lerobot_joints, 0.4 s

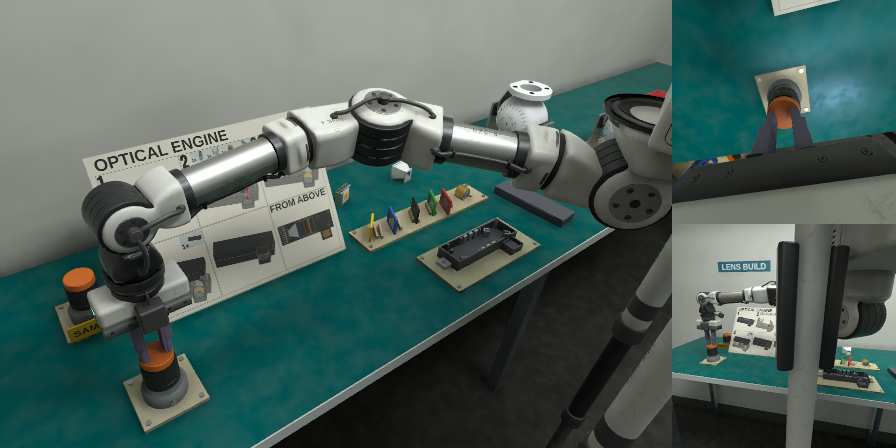R joints -20 98 -102 56 -77 84 92, 692 493 105, 0 1 -100, -31 -95 -1, 20. Torso joints 611. Base. Camera 259 722 657, 43 -67 -60, -82 -57 5
{"j1.pos": -20.0, "j2.pos": 97.6, "j3.pos": -101.7, "j4.pos": 56.0, "j5.pos": -77.1, "j6.pos": 84.3, "j7.pos": 92.5, "grip.pos": 18, "t1.pos": 611.0, "forward.pos": 0.0, "left.pos": 0.0, "turn_left.pos": 0.0}

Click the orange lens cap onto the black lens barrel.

{"j1.pos": -20.4, "j2.pos": 95.8, "j3.pos": -102.6, "j4.pos": 55.2, "j5.pos": -77.7, "j6.pos": 83.0, "j7.pos": 92.0, "grip.pos": 18, "t1.pos": 609.5, "forward.pos": 0.0, "left.pos": 0.1, "turn_left.pos": 0.0}
